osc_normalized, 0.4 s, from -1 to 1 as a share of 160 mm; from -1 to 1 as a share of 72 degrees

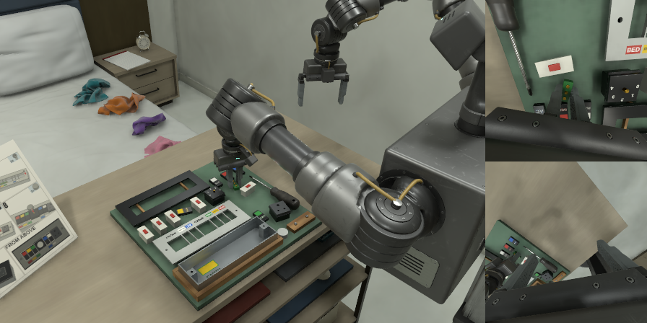R 511 -189 251, 0 0 -100, -62 -78 0, 110. L 611 69 31, 0 -1 -100, 38 92 -1, 16. Base. Camera -124 779 848, 57 -58 -59, -71 -70 0

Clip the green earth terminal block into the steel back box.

[0.000, 0.000, 0.000, 0.000, 0.000, 0.000, -1.00, -0.022, 0.036, 0.068, 0.000, 0.000, -0.021, 1.00, 0.000, 0.000, 0.000]
